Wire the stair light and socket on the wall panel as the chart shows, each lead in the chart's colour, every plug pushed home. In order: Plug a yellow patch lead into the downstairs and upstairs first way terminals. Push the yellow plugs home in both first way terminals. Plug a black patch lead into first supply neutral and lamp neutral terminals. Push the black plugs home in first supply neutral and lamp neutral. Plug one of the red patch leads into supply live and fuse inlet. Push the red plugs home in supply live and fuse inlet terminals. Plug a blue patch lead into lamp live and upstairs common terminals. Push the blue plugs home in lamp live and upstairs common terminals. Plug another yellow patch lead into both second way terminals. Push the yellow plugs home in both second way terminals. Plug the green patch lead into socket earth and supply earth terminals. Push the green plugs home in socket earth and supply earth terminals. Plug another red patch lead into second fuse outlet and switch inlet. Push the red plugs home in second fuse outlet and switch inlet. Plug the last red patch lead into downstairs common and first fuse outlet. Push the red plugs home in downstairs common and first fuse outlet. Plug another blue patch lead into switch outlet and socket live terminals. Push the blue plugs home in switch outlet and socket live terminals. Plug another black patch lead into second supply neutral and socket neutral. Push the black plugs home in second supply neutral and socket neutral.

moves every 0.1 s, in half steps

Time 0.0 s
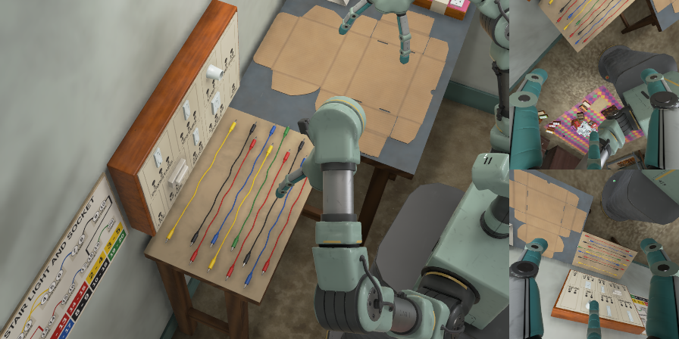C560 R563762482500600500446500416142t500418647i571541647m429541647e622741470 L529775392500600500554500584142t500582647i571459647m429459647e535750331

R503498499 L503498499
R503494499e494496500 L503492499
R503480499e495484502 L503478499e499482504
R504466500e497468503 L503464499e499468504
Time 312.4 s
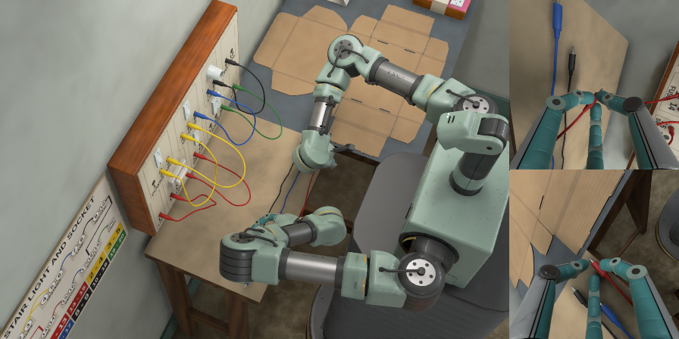C560 R546909497525579556469561427021t500482647i516509647m485509646e557833522 L496898425424563518436435459007t500513647i510497643m489497644e491827380

R493504497523500492500
R497506497520500493500e467506457
R499506497515500495500
R500504500508500497500i497501499m498503502
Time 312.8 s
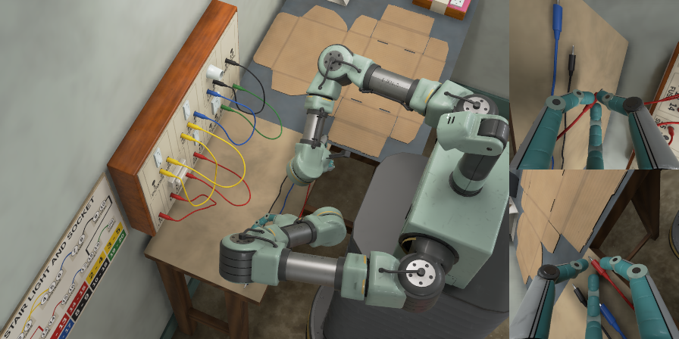C560 R545910496528571565472571435020t500481647i518508647m486507645e551833514 L496898425424563518436435459007t500513647i510497643m489497644e491827380

Rm497504502
Ri496503499
Rm496505503
Ri495503499m496506503
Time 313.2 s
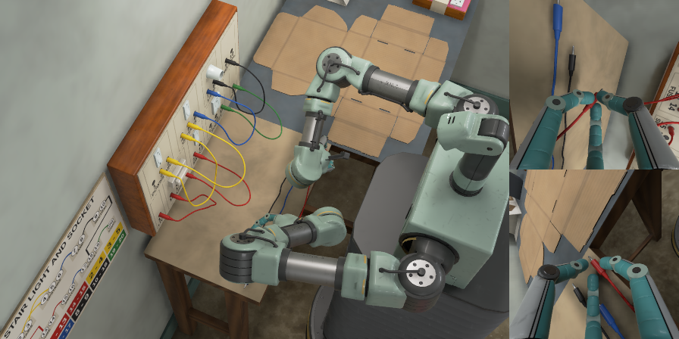C560 R545910496529570566472572436020t500481647i518508647m486506645e550833513 L496898425424563518436435459007t500513647i510497643m489497644e491827380

Rt500505500i491498500m509497500
Ri486495495m515493491
Rm514494491
Rm509496493
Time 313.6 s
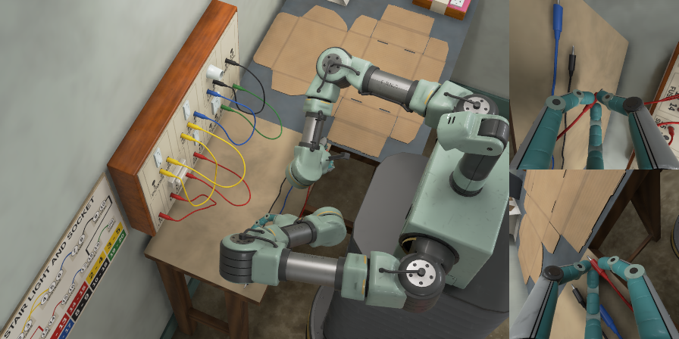C560 R545910496529570566473572436009t500486647i517506647m495500640e550833513 L496898425424563518436435459007t500513647i510497643m489497644e491827380

hold
Ri487497494m507500497
Rm508500496
Ri487496494m509499496
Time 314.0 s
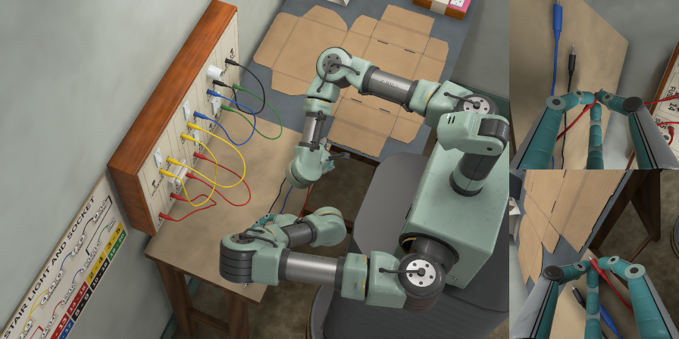C560 R545910496529570566473572436008t500486647i517506647m496500640e550833513 L496898425424563518436435459007t500513647i510497643m489497644e491827380

Ri486496494
Ri486495493
Rm508500496
Ri485495493m508501496
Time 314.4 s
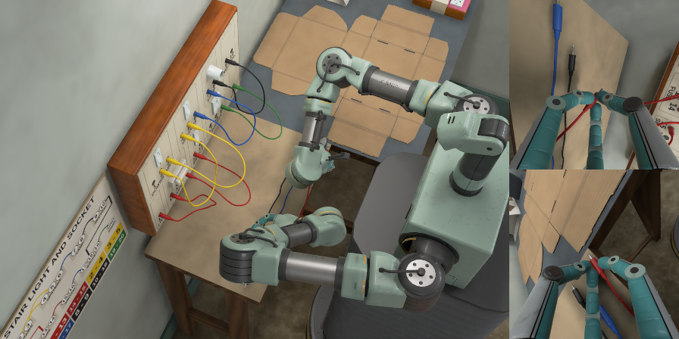C560 R545910496529570566473572436008t500486647i517505647m496499641e550833513 L496898425424563518436435459007t500513647i510497643m489497644e491827380

Ri485494493
hold
R499496504
R499488502
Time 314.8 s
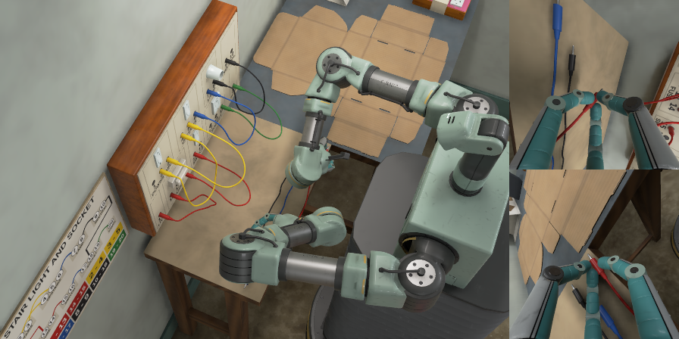C560 R545910496529570566473572436008t500486647i517505647m496499641e550833513 L496898425424563518436435459007t500513647i510497643m489497644e491827380

R499476502
R499458502
R502446501
R503444499
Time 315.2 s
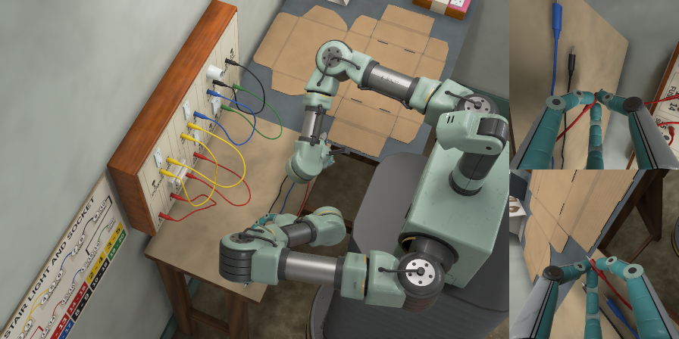C560 R545903497528570566472572436007t500486647i515503646m494500642e550827514 L496898425424563518436435459007t500513647i510497643m489497644e491827380

R503452499e497464501
R503468499e499478502
R503482499e500494500
hold
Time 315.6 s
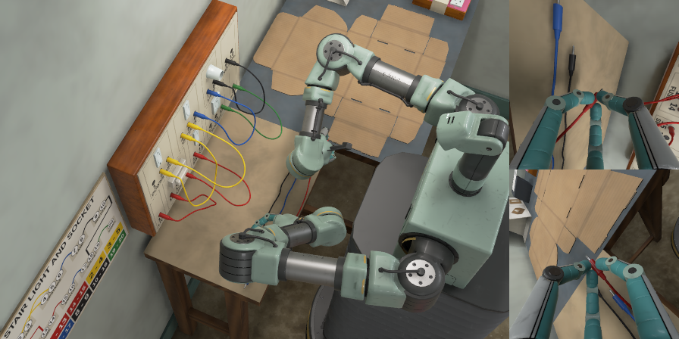C560 R545898497529570566473572436007t500486647i514503646m494500642e549822514 L496898425424563518436435459007t500513647i510497643m489497644e491827380

hold
hold
hold
R499492491499496502500 L501490496499500497500
R496486483498490506500 L500482494499502491500
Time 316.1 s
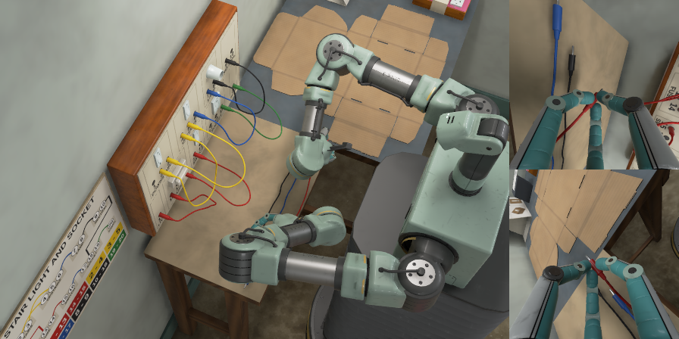C560 R544898496528570566473572436007t500486647i514503646m494500642e549821514 L496897425425563518436435460007t500513647i510497643m489497644e491827380

R489474468495480513500 L495470490498504484500
R485468457493474517500 L494462487496504477500
R477462448492468520500 L493454484496506473500
R471460448492466520500e488484482 L493448484495506468500
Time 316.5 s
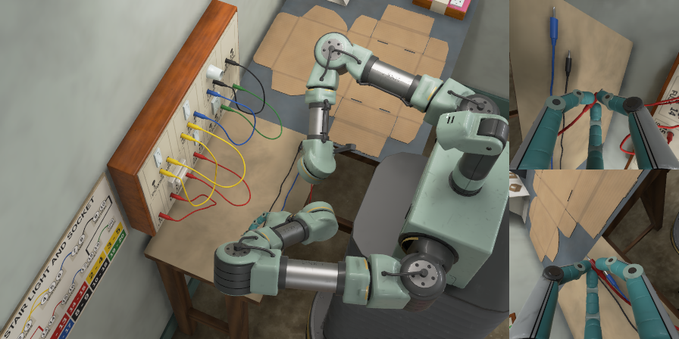C560 R540892488509575566477566428007t500486647i514503646m494500642e547817511 L495891423435574518426444463007t500513647i510497643m489497644e489817371

R467462448491464522500 L491442484498506467500
R461462452491462522500 L489436485500506468500
R457466455491462522500 L489430483503508471500
R454466458491464522500 L488420482505508472500
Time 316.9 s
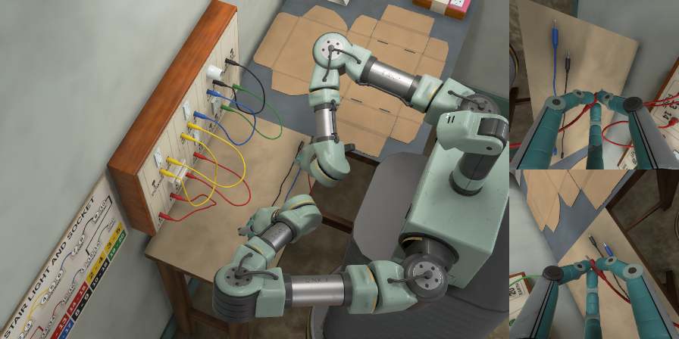C560 R532886479483578561487559421007t500486647i514503646m494500642e545814508 L493880420452585521415460466007t500513647i510497643m489497644e490805353

R451468459491464522500e502500505 L486412482509508478500
R451468461490464524500 L486406482514508482500
R450470463490464524500 L486406482517508489500
R449472465491464522500 L486406482519508495500
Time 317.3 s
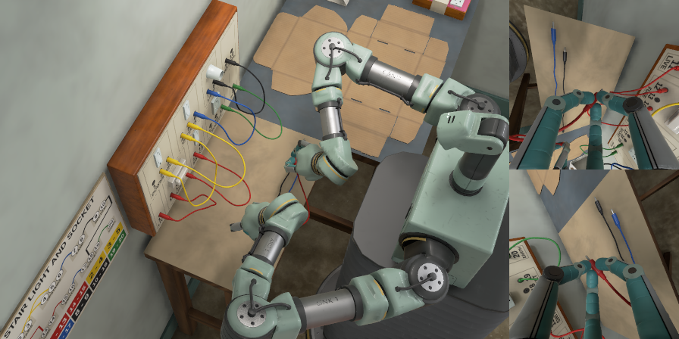C560 R522881472459577550497553415007t500486647i514503646m494500642e546815509 L490864416462587531410472468007t500513647i510497643m489497644e495796335

R447472466491462522500 L486406482521506502500
R447472466491462522500 L486406482524506505500
R447472466489462523500 L486408482525508508500
R446472468490464524500 L486408482524508510500
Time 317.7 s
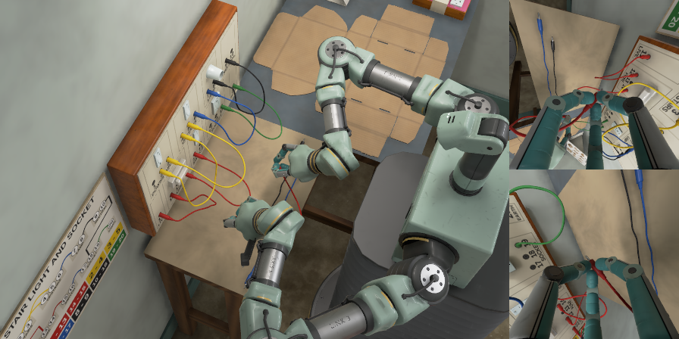C560 R511876465439573533511548413007t500486647i514503646m494500642e550825514 L487847413462581545409474468007t500513647i510497643m489497644e503794319

R445474470490464524500 L483410483525508512500
R445474470490464524500 L481414484525508514500
R445474470490462524500e542580523 L475418486526508515500
R443474469490462524500e537556521 L470420488526508517500
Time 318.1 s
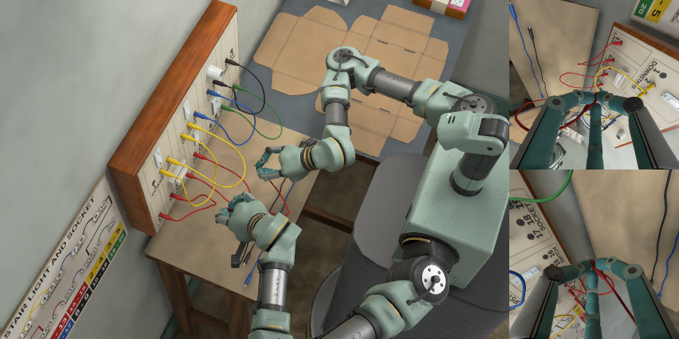C560 R500871458424564513524546414007t500486647i514503646m494500642e556840518 L483831411458569559410472468007t500513647i510497643m489497644e510796307

R443474469490462524500e532536521 L464426494528510517500
R441470468490462524500 L455434500527510519500
R439472465490462524500 L443456503525510518500
R435470464491466522500 L434474510525512518500
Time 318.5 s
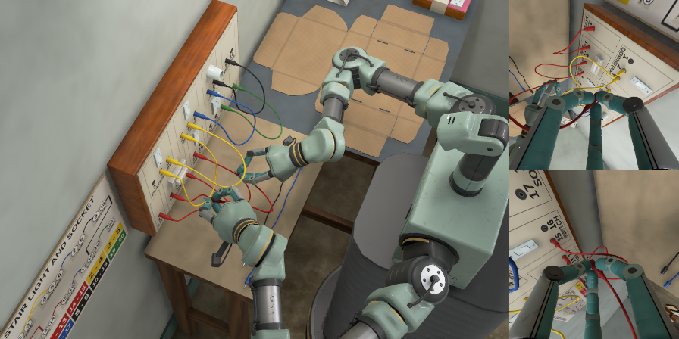C560 R488866452415553492536546419007t500486647i514503646m494500642e561844522 L473821411455553572411467469007t500513647i510497643m489497644e514801301

R427468456491472518500 L426494518524512516500
R418464451493478512500 L424508524523512513500
R412464444495486507500 L423520528520510510500e476524523
R411464443499492504500 L424524528517510507500e470520531
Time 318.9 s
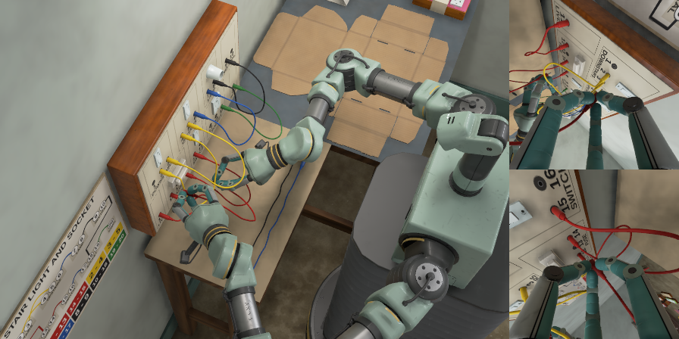C560 R472861443414546480543546422007t500486647i514503646m494500642e556841518 L459822415457540581411464471007t500513647i510497643m489497644e512807302

R422472452 L433522528511508504500e468514537
R436480466 L447518524e472510534
R456490485 L464510520504502501500e478504528
R473496498 L479500515
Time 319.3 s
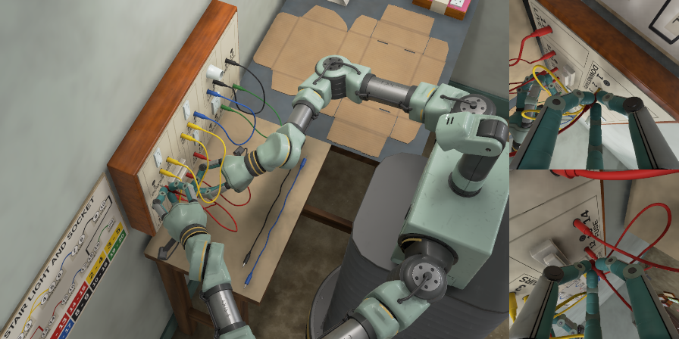C560 R461858437414546479543546422007t500486647i514502646m494500642e549837509 L449826419460536584411464472007t500513647i510497643m489497644e507808308

L490498509
R497498503 L498496506
hold
R502498501
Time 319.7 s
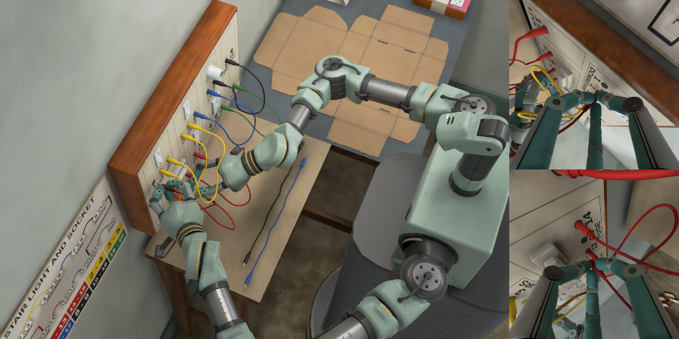C560 R459858437414546479543546422007t500486647i514502646m494500642e548837509 L447826420460535584411464472007t500513647i510497643m489497644e506808309

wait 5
R504496501
L506496502
hold
R504496501
hold
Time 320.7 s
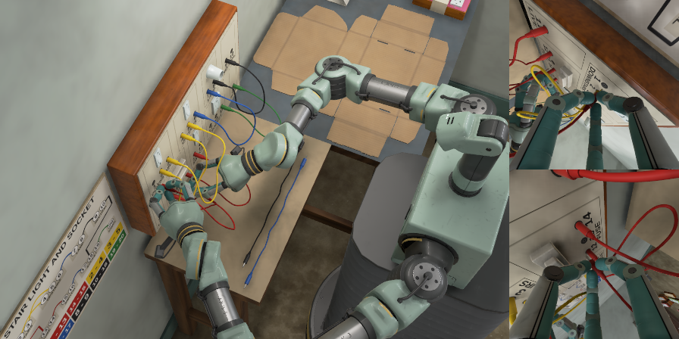C560 R459858438414546479543546422007t500486647i514502646m494500642e548837509 L448826420460535584411464472007t500513647i510497643m489497644e506808309

hold
R504502501499498502500
R505510504499496502500 L504498501500502500500
R506516507499494504500
R505518509499494504500 L503500503500504500500
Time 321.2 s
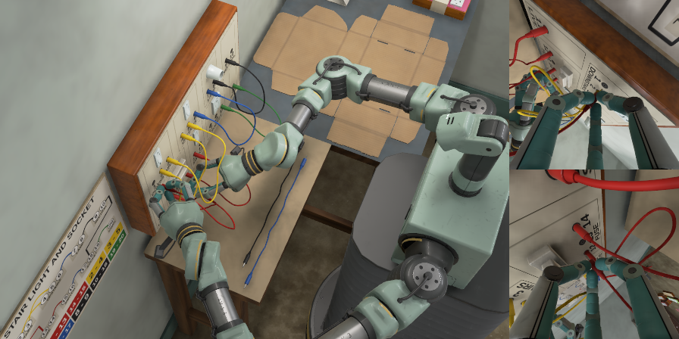C560 R460860438414545477544546423007t500486647i514502646m494500642e549839510 L447826420460535585411464473007t500513647i510497643m489497644e506808309

R502512512
R499506514
R492500516 L501496503
R487498516
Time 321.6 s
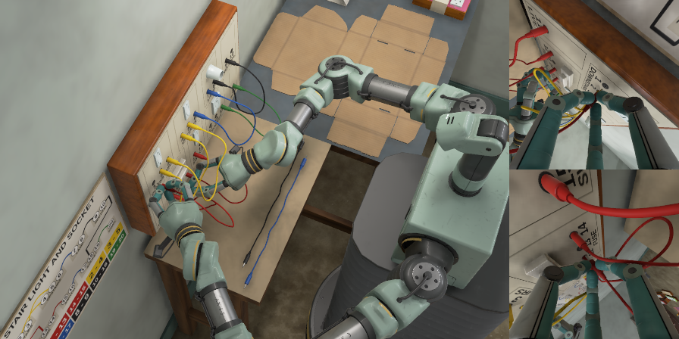C560 R459862440413544476545546424007t500486647i514503646m494500642e551840512 L447826420461535585410465474007t500513647i510497643m489497644e506809309

R484496513 L500498504
R485496511 L499498504
R486496508 L496498505
R491496505 L496496505
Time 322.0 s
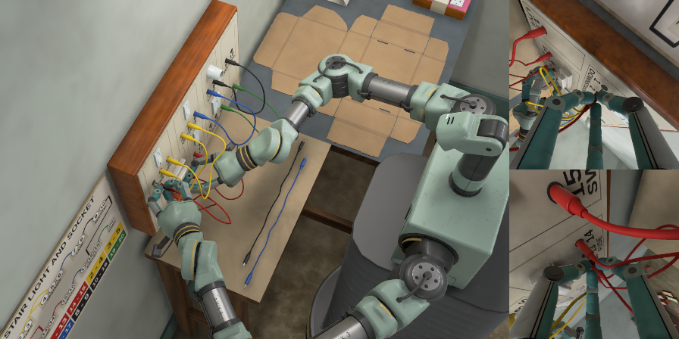C560 R456862442413544476545546424007t500486647i514503646m494500642e551839512 L446826421462535585410465474007t500513647i510497643m489497644e506809310

R497496503 L499496504
hold
R501496503
hold
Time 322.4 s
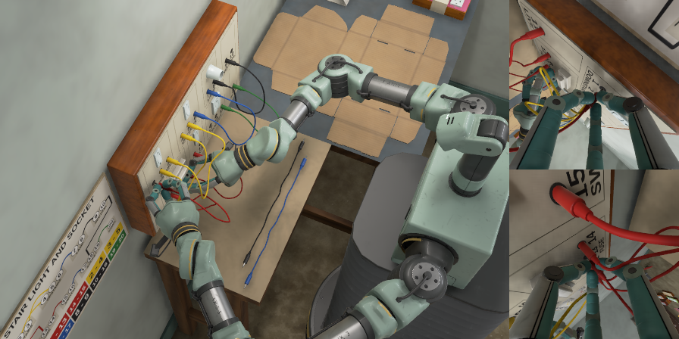C560 R455862442414544476545546424007t500486647i514503646m494500642e550839511 L446826421461535585410465474007t500513647i510497643m489497644e505809310

hold
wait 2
L506496500
L511496500
L513496499
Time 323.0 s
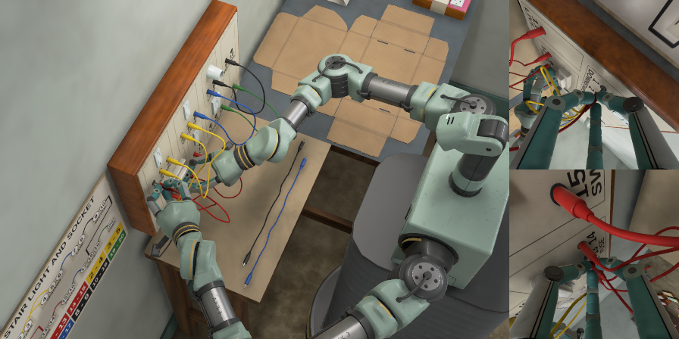C560 R455862442414544476545546424007t500486647i514503646m494501642e550839511 L446826421462535585410465474007t500513647i510497643m489497644e505809310

L514496497
L512496498
L509498499
hold
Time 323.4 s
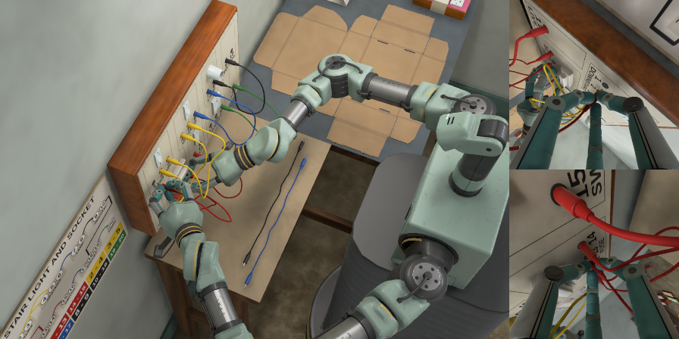C560 R455862442413544476545546424007t500486647i514503646m494501642e550839511 L448826420461535585410465474007t500513647i510497643m489497644e506809309

hold
hold
L502496501
L498496499500498500500
L494496500
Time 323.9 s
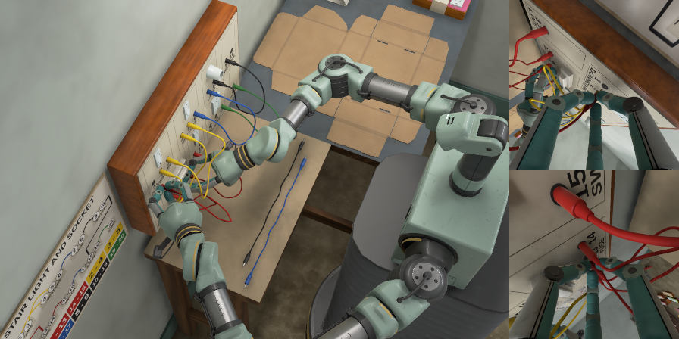C560 R455862442413544476545546424007t500486647i514503646m494501642e550839511 L447826420461535585410465473007t500513647i510497643m489497644e506809309

L493498502
L492498503
L494498504
L497496503
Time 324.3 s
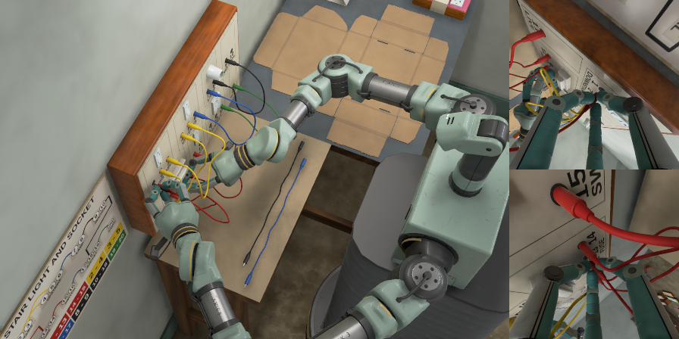C560 R455862442413544476545546424007t500486647i514503646m494501642e550839511 L445826420461535585410465473007t500513647i510497643m489496644e506809310

hold
L503496503498498499500
hold
hold
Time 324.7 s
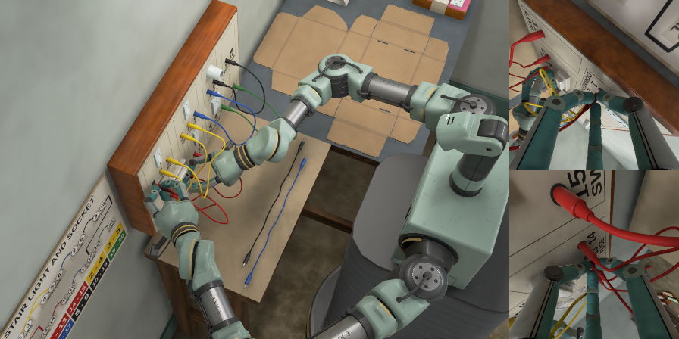C560 R455862442413544476545546424007t500486647i514503646m494501642e550839511 L445826420460536584410465473007t500513647i510497643m489496644e505809311

L504498501500500500500
hold
hold
hold
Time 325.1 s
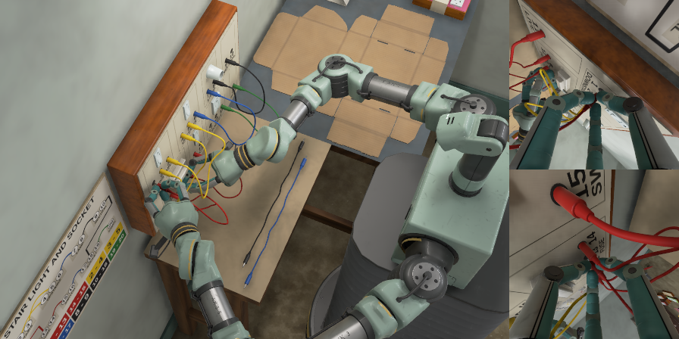C560 R455862442414544476545546424007t500486647i514503646m494501642e550839511 L445826420461536585410465473007t500513647i510497643m489496644e505809310

hold
R501496503 L501496503
R499496504 L499496504
R494496504 L496496505
R493498506 L493498506
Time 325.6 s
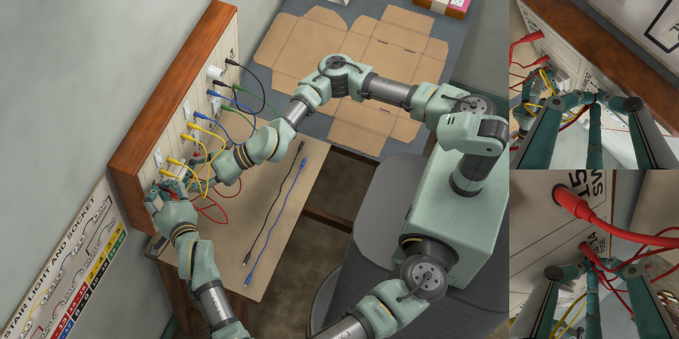C560 R454862443414544476545546424007t500486647i514503646m494501642e550839511 L444826420461536585410465473007t500513647i510497643m489496644e505809311

R493498506 L493498506
hold
R496498505
hold
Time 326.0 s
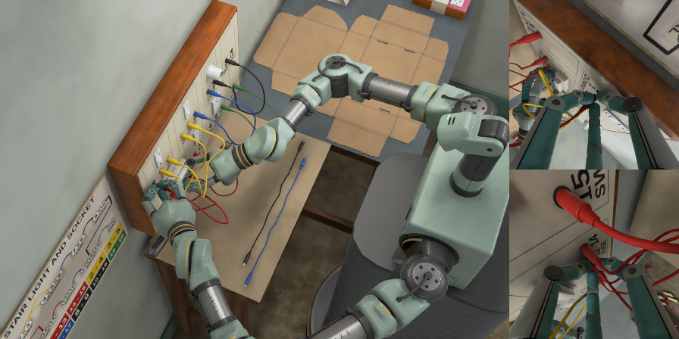C560 R454862443414544476545546423007t500487647i514503646m494501642e550838511 L443826421461536585410465473007t500513647i510496643m490495644e504809312

hold
R499496502502500501500
hold
Rt500499500
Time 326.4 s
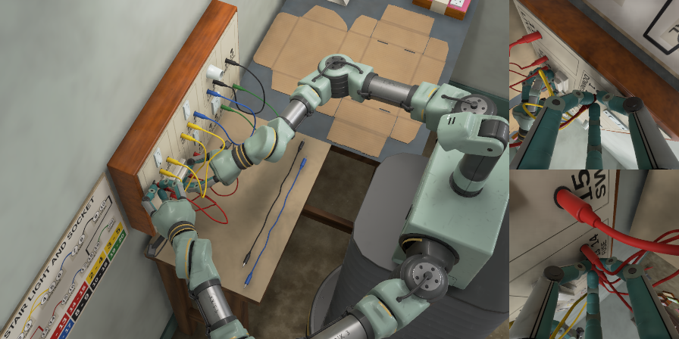C560 R453862443413544476545546424007t500487647i514503646m494501642e550838511 L443826421461536585410465473007t500513647i510496643m490495644e504809312

Rt500495500i502505501m490508505 Lt500500499i493501497m506502497
Rt500494500i502506501m488510505 Lt500500499i498500499m502501499
Rt500494500i502507501m487511505 Lt500501500i501500500m499500500
Rt500496500m494505502 L501498503t500503501i502499500m498499500
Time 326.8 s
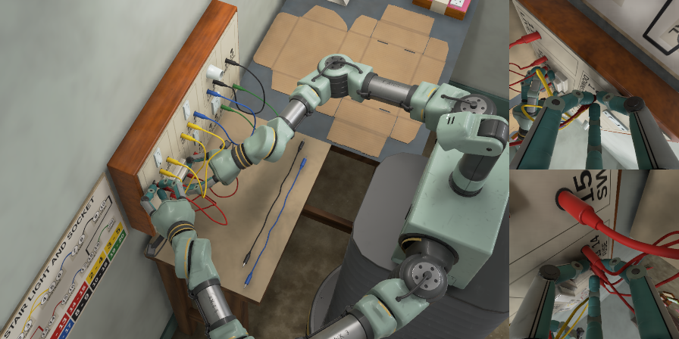C560 R453862443413544476545547424022t500483645i516510647m483511647e550838511 L443826421461536585410465473008t500513647i510496643m489495644e504809312

Rt500496501i501503500m499500500 Lt500504501i503498500m497498500
Rm502498499
Rt500496502 Li501499500
Rt500496502 Lt500504501i498501500
Ri500499500m501499500 Lt500504501i498501500m502501500
